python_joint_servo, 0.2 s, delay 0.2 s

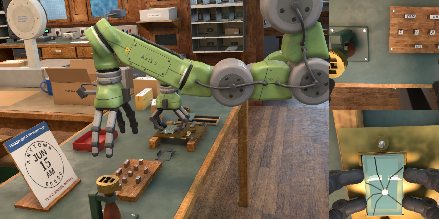R joints -3 -9 55 61 129 135 -48, 504 -177 32, 0 0 -100, -100 0 0, 41, tips 18 -29 131, 18 28 131, -18 29 130, -18 -29 131. L joints 12 -16 94 41 75 -165 153, 483 285 185, 0 0 -100, 0 -100 0, 126, tips 18 74 147, 18 -74 147, -18 -74 147, -18 74 147. Torso joints 801. Base. Camera 54 1066 535, 34 -89 -30, -94 -33 -7
right.servo_j([-0.050, -0.162, 0.968, 1.057, 2.257, 2.360, -0.837])
right.gripper.move(0.041)
right.move_thumb(0.018, -0.029, 0.131)
right.move_index(0.018, 0.028, 0.131)
right.move_middle(-0.018, 0.029, 0.130)
right.move_ring(-0.018, -0.029, 0.131)
left.servo_j([0.213, -0.285, 1.637, 0.713, 1.310, -2.877, 2.667])
left.gripper.move(0.126)
left.move_thumb(0.018, 0.074, 0.147)
left.move_index(0.018, -0.074, 0.147)
left.move_middle(-0.018, -0.074, 0.147)
left.move_ring(-0.018, 0.074, 0.147)
torso.move(0.801)
base.move(0.000, 0.000, 0.000)

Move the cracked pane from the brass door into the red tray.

right.servo_j([-0.050, -0.168, 0.982, 1.055, 2.246, 2.375, -0.849])
right.gripper.move(0.022)
right.move_thumb(0.018, -0.019, 0.128)
right.move_index(0.018, 0.017, 0.126)
right.move_middle(-0.018, 0.017, 0.126)
right.move_ring(-0.018, -0.017, 0.127)
left.servo_j([0.213, -0.287, 1.639, 0.713, 1.310, -2.878, 2.668])
